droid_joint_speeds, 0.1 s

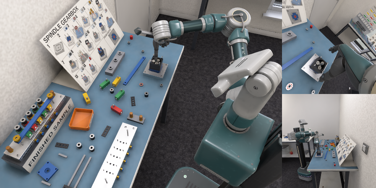R joints 123 56 -114 109 -106 102 -70, 523 -299 147, 0 1 -100, 43 -90 -1, 96, tips 15 -12 123, 23 106 124, 6 106 126, -10 40 66, -21 40 59. Torso joints 601. Base. Camera 86 461 915, 35 -50 -79, -81 -58 0

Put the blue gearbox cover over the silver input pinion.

[0.00, 0.00, 0.00, 0.00, 0.00, 0.00, 0.00, 0.00, 0.000, 0.000, 0.000, 0.000, 0.000, 0.000, 0.000, 0.000, 0.000, 0.000, 0.000, 0.000, 0.000, 0.000, 0.000, 0.000, 0.001, 0.000, 0.05]
